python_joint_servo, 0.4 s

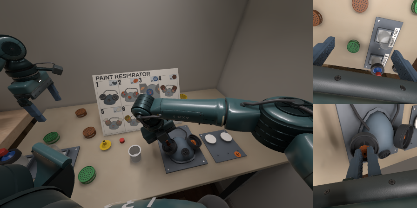R joints 90 -16 -101 79 -99 99 -129, 385 106 932, 22 -31 -93, 64 -67 37, 11. L joints 123 106 -99 110 89 -114 -53, 270 535 1060, 1 0 -100, -84 -54 -1, 110. Torso joints 409. Base. Head 23 38. Camera 109 34 1349, 72 31 -62, 39 -92 0
right.servo_j([1.568, -0.276, -1.759, 1.374, -1.733, 1.722, -2.245])
right.gripper.move(0.011)
left.servo_j([2.140, 1.855, -1.723, 1.912, 1.552, -1.988, -0.932])
left.gripper.move(0.110)
torso.move(0.409)
base.move(0.000, 0.000, 0.000)
head.move(0.401, 0.672)

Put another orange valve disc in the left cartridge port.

right.servo_j([1.560, -0.272, -1.768, 1.377, -1.739, 1.715, -2.244])
right.gripper.move(0.008)
